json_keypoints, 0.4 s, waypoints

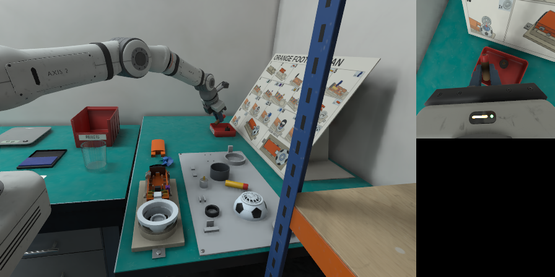R 682 -637 62, 41 -44 -80, -86 -48 -18, 17. Base. Camera -334 -360 359, 91 -20 -36, -20 -98 5
{"arm": {"points": [633.4, -584.0, 157.5, 698.3, -628.3, 65.0, 666.5, -646.0, 58.6]}, "base": [0.0, 0.0, 0.000]}

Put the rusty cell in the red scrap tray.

{"arm": {"points": [635.8, -584.8, 126.5, 700.0, -629.8, 33.9, 670.1, -646.4, 27.8]}}
